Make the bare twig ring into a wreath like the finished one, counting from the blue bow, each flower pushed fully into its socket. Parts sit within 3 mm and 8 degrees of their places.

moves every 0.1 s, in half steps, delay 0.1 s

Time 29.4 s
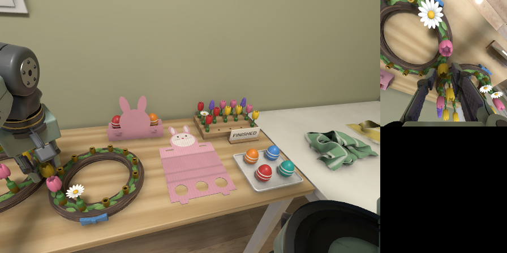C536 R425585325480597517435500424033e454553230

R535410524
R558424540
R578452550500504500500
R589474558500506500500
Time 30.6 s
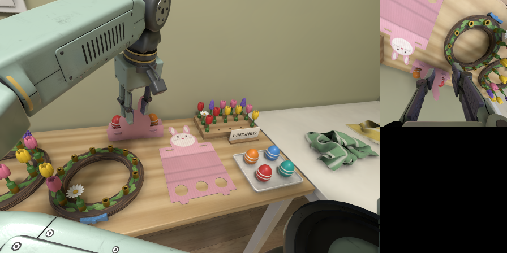C536 R476568358483597519424499435036e454533265

R595500561501516498500
R594500563501516498500
R594500563500518500500
R593502560500518500500e527500589
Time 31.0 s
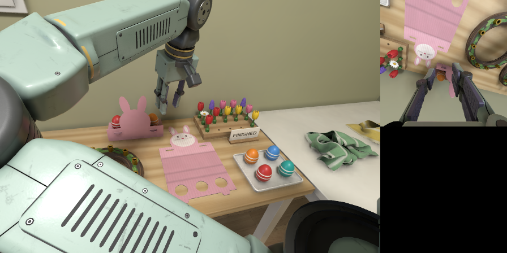C536 R498568373486597521415499447036e459529283

R593502560502516501500e526522600
R595502561503516499500e531524598
R596502563501518498500
R596504563501516498500
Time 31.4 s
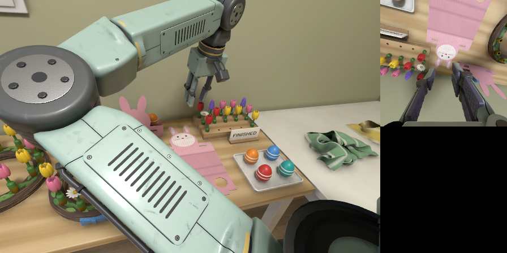C536 R518569386489597523410500457036e466532303

R593506560502514501500
R593506560502514501500
R593508560501514498500
R596510563501512498500
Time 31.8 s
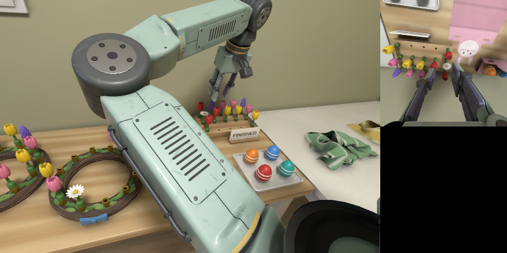C536 R535570397491597524406500465036e479531319

R596512563503510499500
R593514560502510501500
R591520559
R587526559503506499500
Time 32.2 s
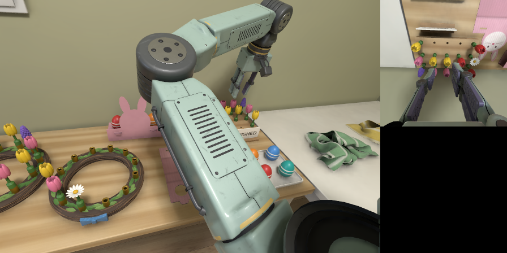C536 R555573410492597524404499471036e497533333

R572532549503504499500
R555534537
R535534524
R518530513
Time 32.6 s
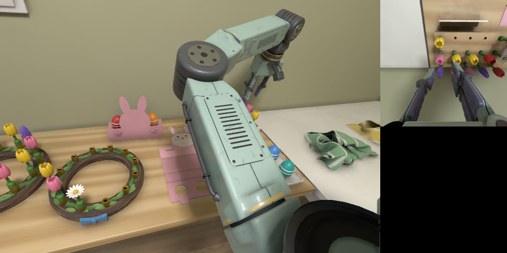C536 R567580418493597524404500473036e508537340

R504518506
hold
hold
hold
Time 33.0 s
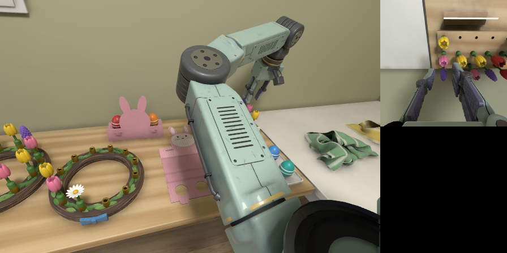C536 R568582419493597525404500473036e508538341

R500512500
R500524500
R498540499
R500548500
R500548500
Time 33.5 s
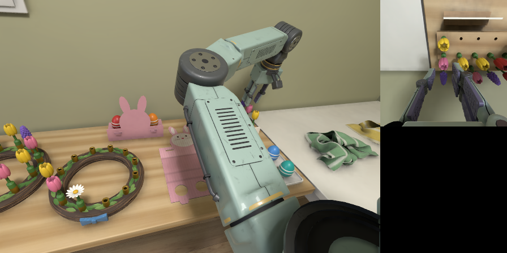C536 R568588418493597525404500473036e507541341

R500544500
R500532500
R500522500500500500485
R500510500
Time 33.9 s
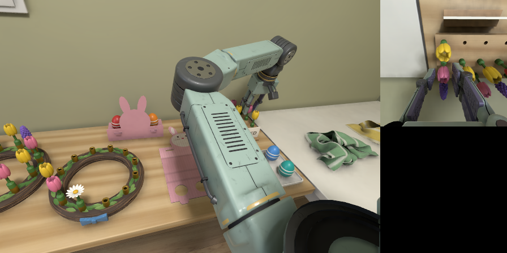C536 R568596419493597525404500473036e506544342

R500504500
hold
hold
hold
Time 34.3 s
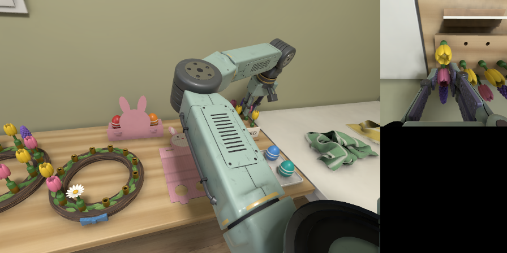C536 R568597419493597525404500473024e506545342

R500500500
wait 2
R500482500
R500462500
R500434500
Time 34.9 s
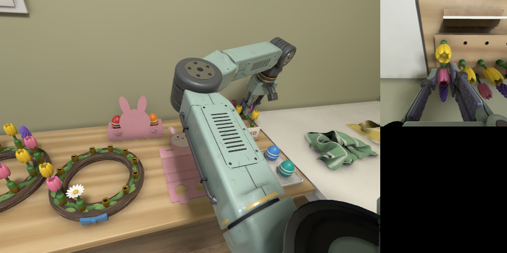C536 R568594419493597525404500473024e506543342

R496416498
R481404488
R460406478
R433430464500498500500
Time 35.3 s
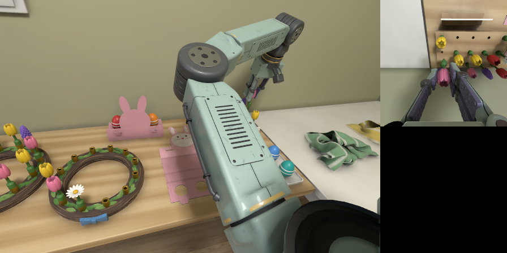C536 R564575416493596525404500473024e505535338

R414456453498496499500
R401480448498494499500
R398494445497494501500
R400500445499492502500e415504437
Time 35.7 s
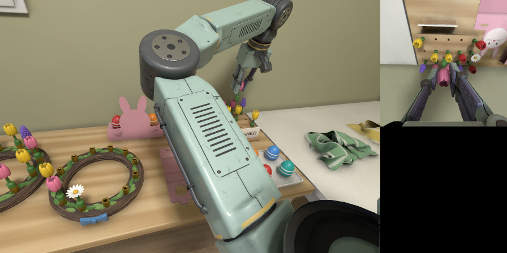C536 R545569406493596525405500470024e489531327

R397502442499490502500
R396502444498488499500
R398502445498488499500
R398502445498486499500
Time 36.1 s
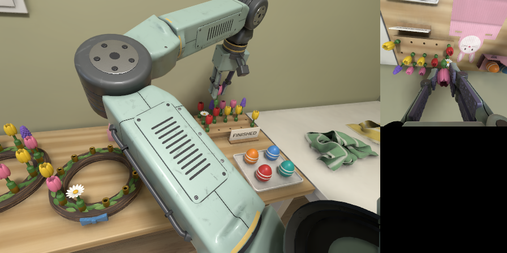C536 R521569393490596525408501462024e473532312

R398502445497486501500
R398500445497486501500
R398500445499486502500
R399500443500484500500
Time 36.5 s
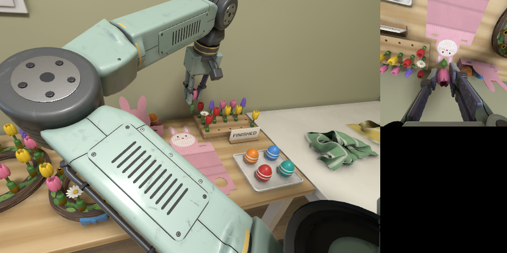C536 R502569382488596523411500453024e461534295

R401502444498484499500
R402502446497484501500
R400504445499486502500
R398504445500486500500
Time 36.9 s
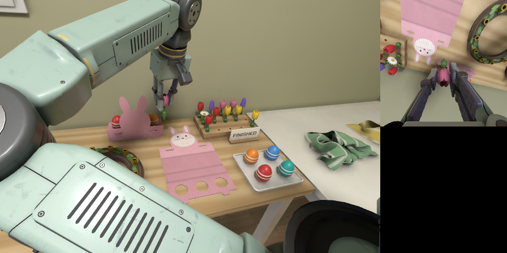C536 R482570371485597522417500444024e455537279

R398504445500486500500
R400506445499486502500
R400508445499486502500
R399510443500488500500
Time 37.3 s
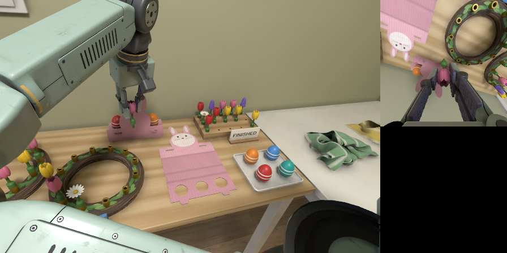C536 R461571359483597520423500436024e451541263

R401512444500490500500
R398516445499490502500e495528444
R400520445499492502500
R405526448500494500500
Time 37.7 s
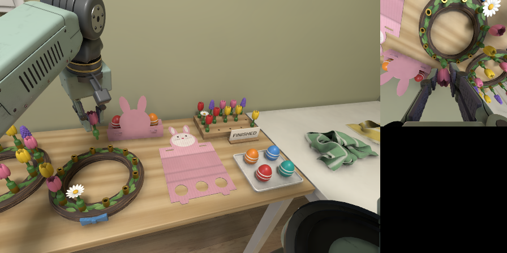C536 R440574347482597519427500431024e450546251

R411532451500496500500
R425538458499496502500
R442542469
R465540480
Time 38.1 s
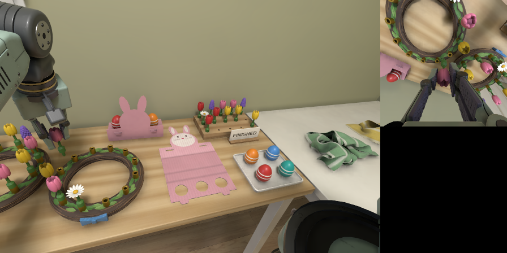C536 R424582338482597518429500429024e450552243

R482534491
R495520497
hold
hold
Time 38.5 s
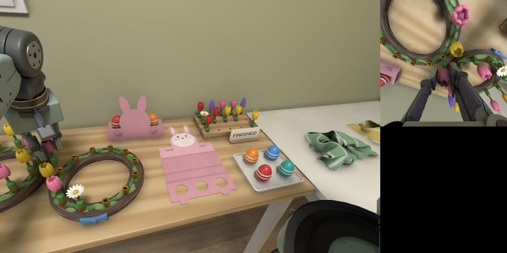C536 R421586337481597518429500429024e450555241

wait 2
R500508500
R502516501
R502522501
R500524500
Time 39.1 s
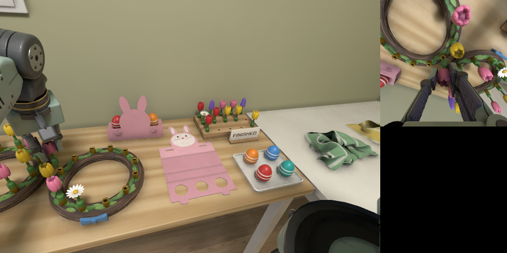C536 R422589337481597518429500429024e450556241

R500524500
R500522500
R500518500
R500514500
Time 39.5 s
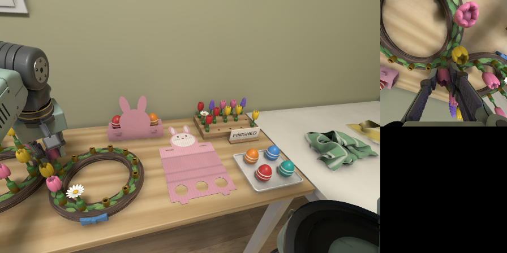C536 R422593337481597518429500429024e450558240

hold
hold
R498504499498500499510
R498504499498500499509
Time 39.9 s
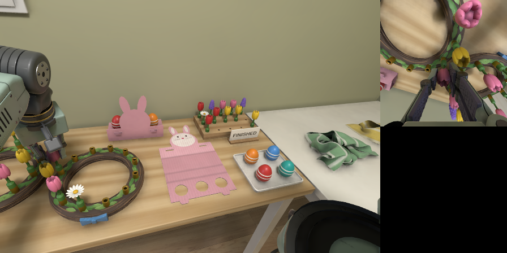C536 R422594337481597518429500429025e450558240

R500500500
R502496501
R500494500
R500490500
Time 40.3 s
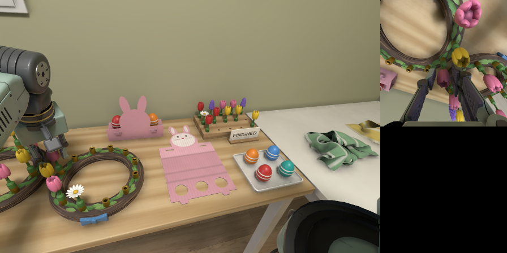C536 R422594337481597518429500429033e450558241

R500474500
R502454501
R507430504
R516414508
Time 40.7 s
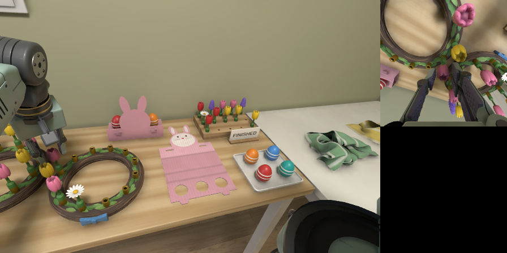C536 R422587337482597518429500429033e450553242

R542420519500502500500
R569438532e503468530
R590466543500506500500
R598486549500508500500
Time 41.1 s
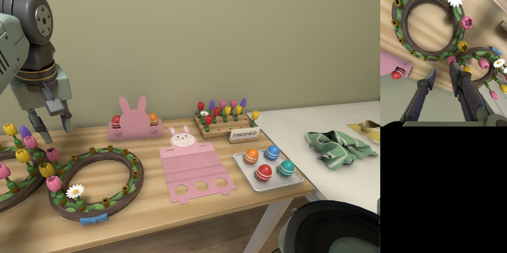C536 R432572342482597518428500430033e451546248

R601498553501510498500
R601500557501512498500
R598500558500516500500
R595502561500516500500
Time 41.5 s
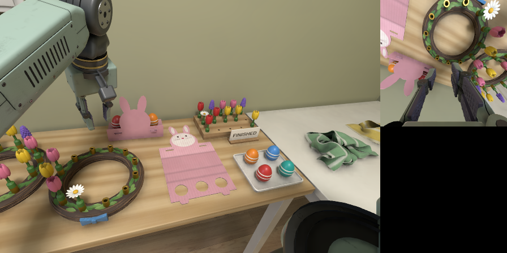C536 R453571353483597520423500436033e451542259

R594500563501518498500
R595500565501518498500
R594500567500518500500
R591502568500518500500
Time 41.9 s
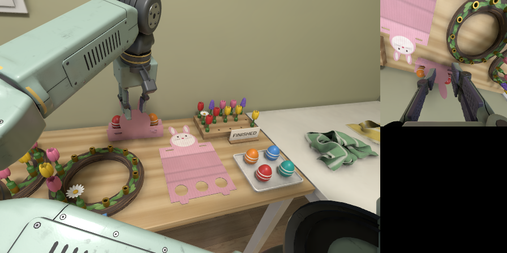C536 R473571367486597522416500446033e453539274

R590502570501518498500
R586502570501518498500
R586504574500518500500
R585504576502516501500
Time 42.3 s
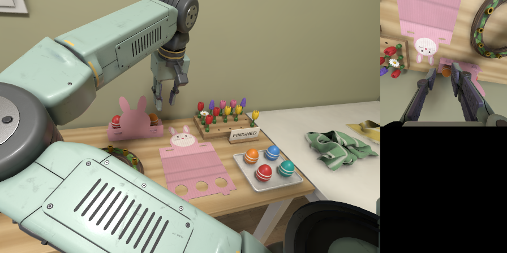C536 R491572381489597523409500458033e459537293

R582506577503514499500
R581506576501514498500
R578510577500512500500
R579512580502510501500
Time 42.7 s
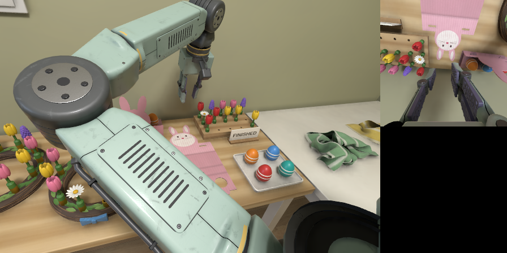C536 R509573398492597524405500467033e470536311

R574516580503508499500
R572520576503506499500
R559526565
R545528554502502501500
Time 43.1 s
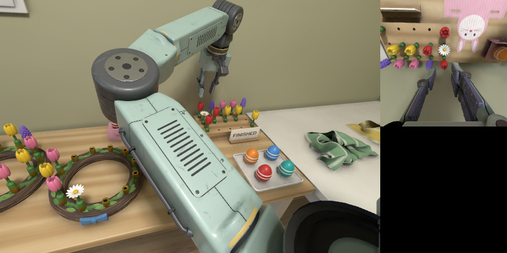C536 R524577414493597524404500472033e483538326

R529528537
R514526521
R505516507
hold
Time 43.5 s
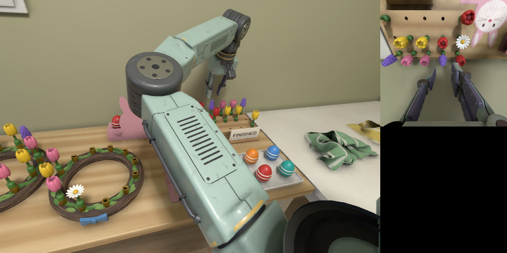C536 R530582420493597525404500473033e487541330

hold
hold
R500512500
R500526500
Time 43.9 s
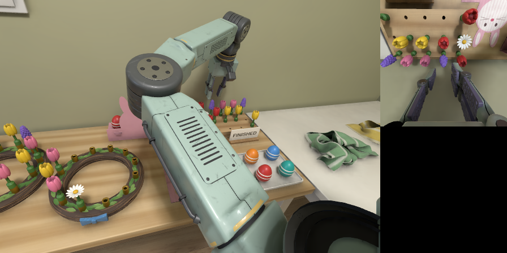C536 R530583420493597525404500473033e487541330

R500542500
R500552500
R500552500
R500546500
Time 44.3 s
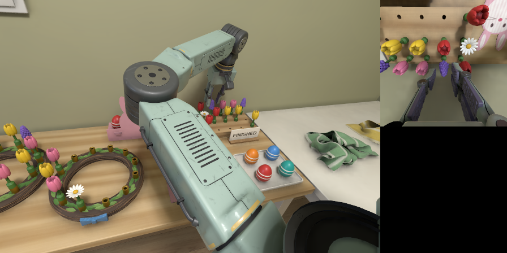C536 R530593420493597525404500473033e485545331

R500532500
R500524500500500500486
hold
R498506499
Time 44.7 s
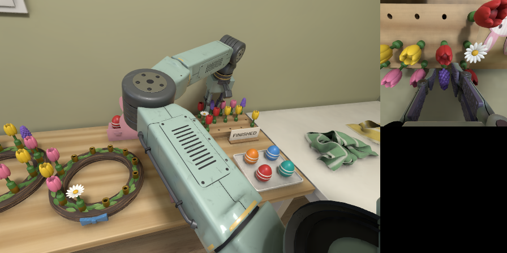C536 R530598420493597525404500473029e484548331

hold
R500500500
hold
R500500500500500500497
R500500500
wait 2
R500484500e500500500
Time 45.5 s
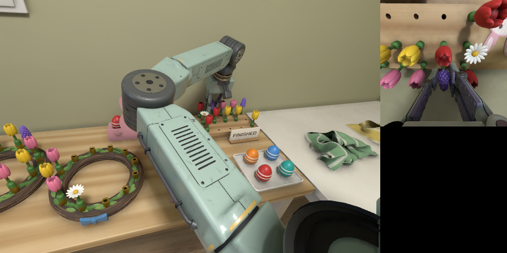C536 R530598420493597525404500473022e484548331

R500466500
R497440496
R494422490
R479414471
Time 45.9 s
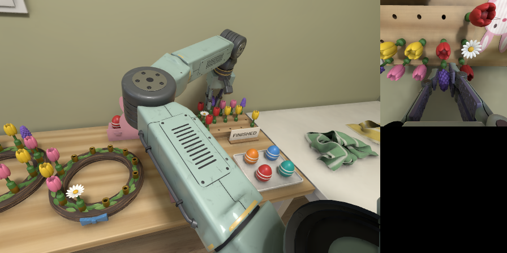C536 R530590420493597525404500473022e484543330

R461416454500498500500
R445432437500494500500
R436452426498492499500
R429472422498490499500
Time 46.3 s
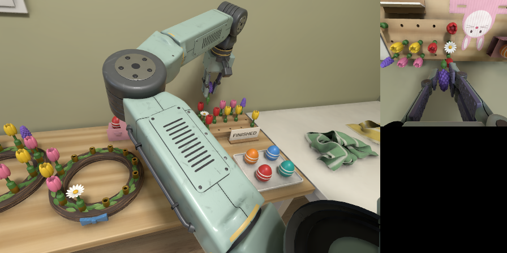C536 R521574409492596526404500470022e476536319

R422482419498486499500
R421492420498482499500
R417498420500480500500
R415502424497478501500
